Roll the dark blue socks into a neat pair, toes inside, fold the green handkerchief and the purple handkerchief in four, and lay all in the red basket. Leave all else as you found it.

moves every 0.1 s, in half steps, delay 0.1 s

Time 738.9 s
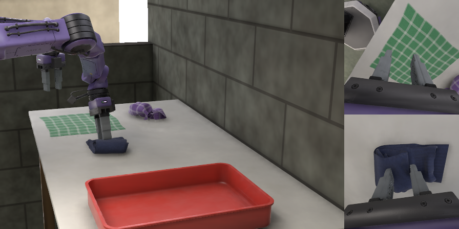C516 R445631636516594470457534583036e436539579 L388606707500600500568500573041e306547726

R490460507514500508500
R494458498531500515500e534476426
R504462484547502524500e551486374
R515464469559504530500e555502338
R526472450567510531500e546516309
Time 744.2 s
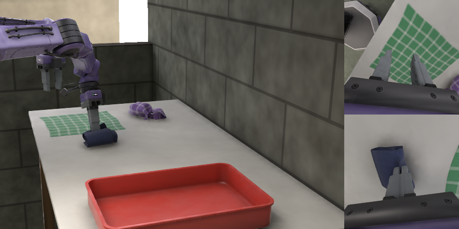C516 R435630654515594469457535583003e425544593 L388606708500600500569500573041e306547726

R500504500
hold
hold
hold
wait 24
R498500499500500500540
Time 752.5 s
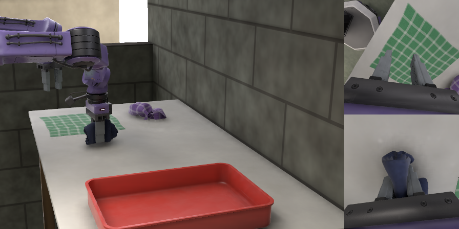C516 R439633644500600500454500589022e442546567 L388606707500600500568500573041e306546726

R515388469e510434455
R523388455e510436441
R529398442
R530410438
R527430445
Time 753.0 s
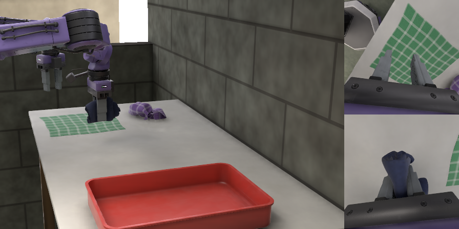C516 R442613637500600501454500589022e444534558 L388606707500600500568500573041e306546726

R520450458
R512470477
hold
hold
hold
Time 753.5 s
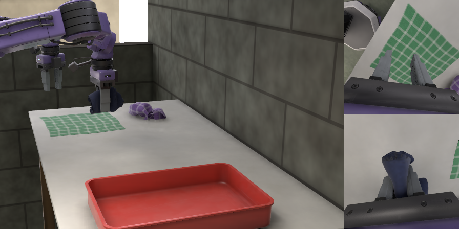C516 R445605631500600500454500589022e444528550 L388606707500600500568500573041e306546726

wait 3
B501500500
B503500500
B504500500
B505500500
B506500500
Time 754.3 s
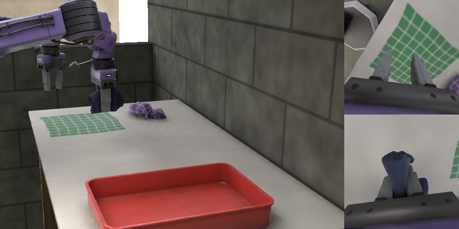C516 R446605631500600500454500589022e445528550 L388606708500600500568500573041e307546726

B508500500
B509500500
B510500500
B510500500
B511500500
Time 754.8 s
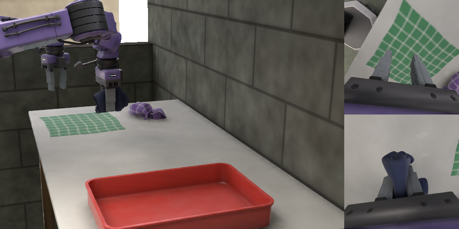C516 R450605633500600500454500589022e449528551 L392606709500600500568500573041e310546728

B511500500
B511500500
B511500500
B511500500
B511500500
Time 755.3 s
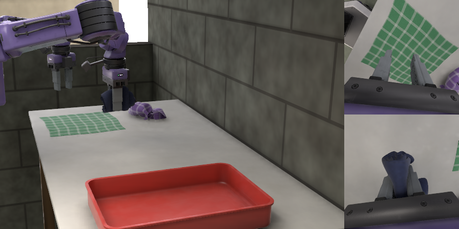C516 R455605634500600500454500589022e454528553 L397606711500600500568500573041e316546729

B511500500
B510500500
B509500500
B508500500
B508500500
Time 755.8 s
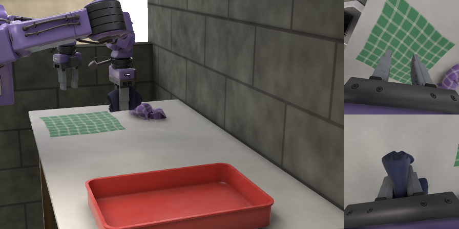C516 R460605636500600500454500589022e459528555 L402606713500600500568500573041e320546731

B506500500
B505500500
hold
B502500500
hold
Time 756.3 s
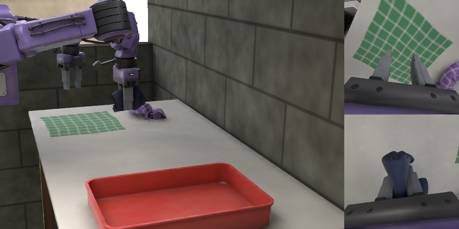C516 R463605637500600500454500589022e461528556 L405606713500600500568500573041e323546732

B502500500
B503500500
B505500500
B506500500
B507500500
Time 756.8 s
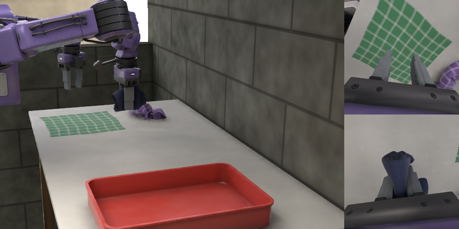C516 R464605637500600500454500589022e462528556 L406606714500600500568500573041e324546733

B509500500
B510500500
B511500500
B511500500
B511500500
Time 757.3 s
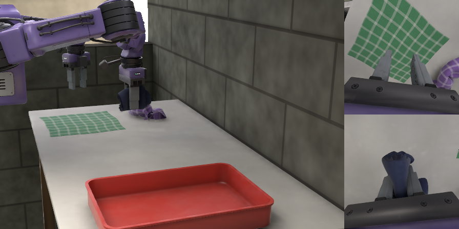C516 R468605639500600500454500589022e467528558 L410606715500600500568500573041e328546734

B511500500
B510500500
B510500500
B509500500
B508500500
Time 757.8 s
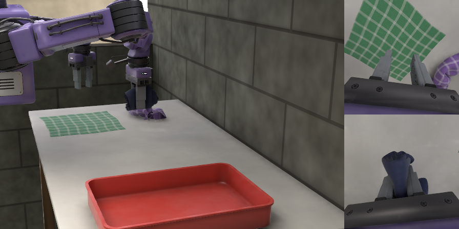C516 R473605641500600500454500589022e472528560 L415606717500600500568500573041e333546736

B506500500
B505500500
hold
hold
hold
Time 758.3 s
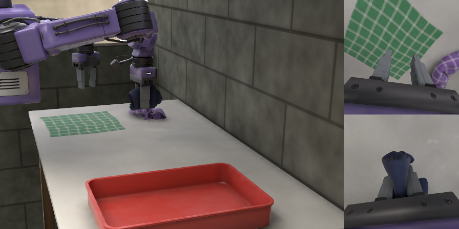C516 R476605642500600500454500589022e474528561 L418606718500600500568500573041e336546737

hold
R498498482
R499500460500502500500
R500498421e500492424
R498498386500504500500e495490390
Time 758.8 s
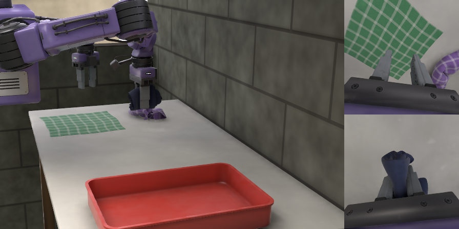C516 R476605640500600500454500589022e474528559 L418606718500600500568500573041e336546737

R497496353500506500500e486498355
R496496330e470498333
R496496317499506502500e452508320
R495496312499506502500e431518315
R494496309497506500500e411534315
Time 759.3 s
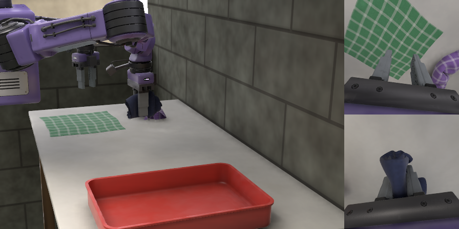C516 R476604614501600501457499590022e471527532 L418606718500600500568500573041e336546737

R494496309497506500500
R494496309497506500500
R494496309497506500500
R493496311499508502500
R493496311
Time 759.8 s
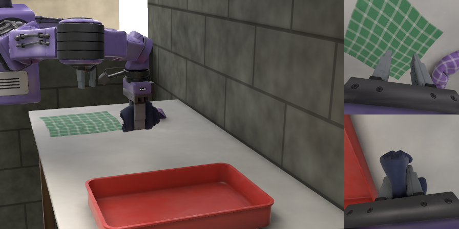C516 R476603577501600501460499592022e450536498 L418606718500600500568500573041e336546737

R493498311499506502500
R494498309496506502500
R495498312497508500500
R495498319
R494500343497506500500
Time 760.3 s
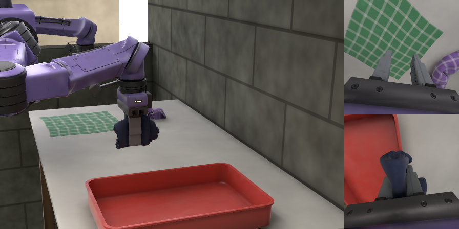C516 R475602542501600501464499593022e416556482 L418606718500600500568500573041e336546737

R496500372
R498500410
R499498440
R500498466497502500500
hold
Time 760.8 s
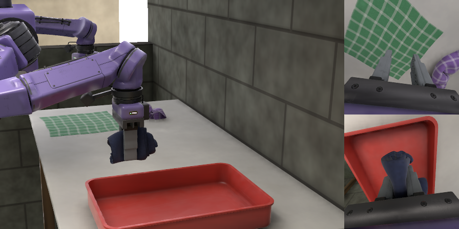C516 R475602518500600501466499594022e400563483 L418606718500600500568500573041e336546737

hold
R500500497
hold
hold
R500524483494500498500
R501550464486498495500
